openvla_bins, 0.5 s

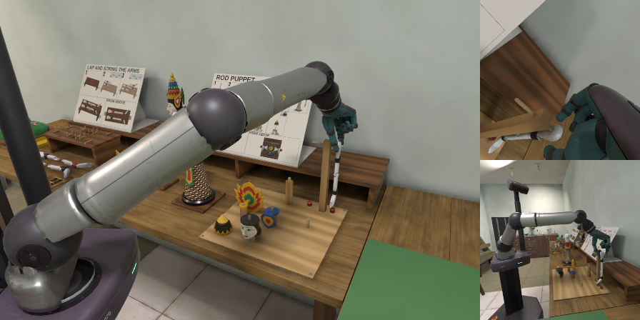R 278 -46 937, 26 92 29, 51 -39 77, 22, tips 15 21 124, 15 73 125, 7 43 74, -10 40 66, -21 40 59. Base. Camera 592, -4 -91 -42

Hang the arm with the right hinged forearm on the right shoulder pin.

128 128 128 128 128 128 42 128 132 128 128 125 128 128 128 128 128 128 128 128 128 128 128 128 128
